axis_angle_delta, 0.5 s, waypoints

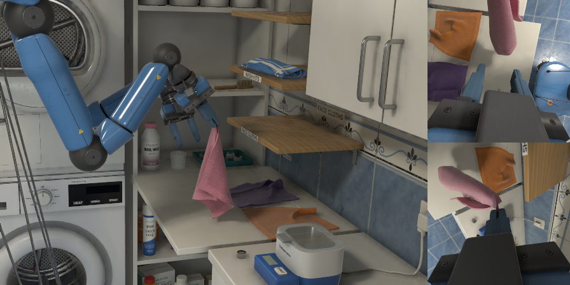R 556 -188 330, 60 -2 -80, 80 -3 60, 3. L 544 -10 233, 20 -57 -80, -98 -3 -22, 48. Base. Camera -9 -1657 677, 35 90 -25, 94 -35 3

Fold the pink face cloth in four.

right position: 0.4 0.6 1.7; rotation: -0.09 -1.00 0.01 2.6; gripper: 0.5
left position: 0.3 -0.2 -4.0; rotation: -0.88 0.41 -0.23 14.6; gripper: 4.8
base: 0.0 0.0 0.0
